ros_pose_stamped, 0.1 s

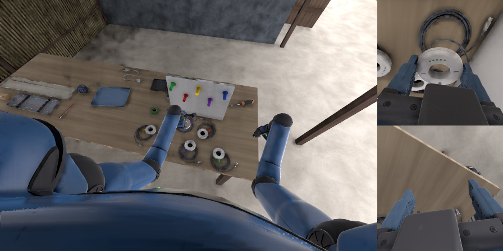R 538 -325 126, 0 0 -100, -77 -64 0, 94. L 582 153 88, 31 -14 -94, 95 11 29, 74. Base. Camera 96 15 902, 50 11 -86, 22 -97 0
right_pose: {position: {x: 0.5375, y: -0.3254, z: 0.1262}, orientation: {x: -0.905, y: 0.425, z: -0.002, w: 0.001}}
right_gripper: {position: 0.0940}
left_pose: {position: {x: 0.5824, y: 0.1535, z: 0.0875}, orientation: {x: 0.664, y: 0.728, z: 0.053, w: 0.163}}
left_gripper: {position: 0.0737}
base: {forward: 0.0000, left: 0.0000, turn_left: 0.000}

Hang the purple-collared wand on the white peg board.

right_pose: {position: {x: 0.5379, y: -0.3254, z: 0.1259}, orientation: {x: -0.905, y: 0.425, z: -0.002, w: 0.001}}
left_pose: {position: {x: 0.5852, y: 0.1357, z: 0.0996}, orientation: {x: 0.743, y: 0.628, z: 0.128, w: 0.190}}
left_gripper: {position: 0.0639}
base: {forward: 0.0001, left: 0.0001, turn_left: 0.000}
